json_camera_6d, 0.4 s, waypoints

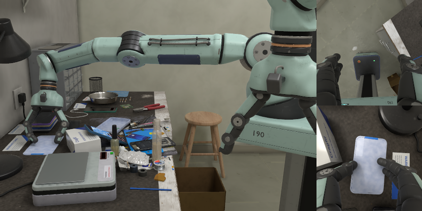R -416 120 1171, -3 100 -8, -100 -4 -8, 62, tips 0 -44 176, 15 31 176, -15 50 178. L 207 87 554, -1 96 28, -86 -15 50, 152, tips 0 92 177, 15 -91 178, -15 -91 178. Camera 1216, 1 -96 -27
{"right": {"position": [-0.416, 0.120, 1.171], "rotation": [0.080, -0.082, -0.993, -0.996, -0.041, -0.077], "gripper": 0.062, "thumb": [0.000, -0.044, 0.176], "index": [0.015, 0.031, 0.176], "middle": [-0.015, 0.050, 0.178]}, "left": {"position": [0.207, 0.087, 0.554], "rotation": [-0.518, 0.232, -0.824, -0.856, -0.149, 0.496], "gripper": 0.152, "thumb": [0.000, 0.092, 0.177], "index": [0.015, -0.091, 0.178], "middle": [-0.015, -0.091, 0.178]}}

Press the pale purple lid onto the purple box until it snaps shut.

{"right": {"position": [-0.416, 0.078, 1.158], "rotation": [0.081, -0.083, -0.993, -0.996, -0.041, -0.078], "gripper": 0.047, "thumb": [0.000, -0.034, 0.175], "index": [0.015, 0.031, 0.176], "middle": [-0.015, 0.037, 0.177]}, "left": {"position": [0.208, 0.087, 0.554], "rotation": [-0.518, 0.232, -0.824, -0.856, -0.150, 0.496], "gripper": 0.152, "thumb": [0.000, 0.092, 0.177], "index": [0.015, -0.091, 0.178], "middle": [-0.015, -0.091, 0.178]}}
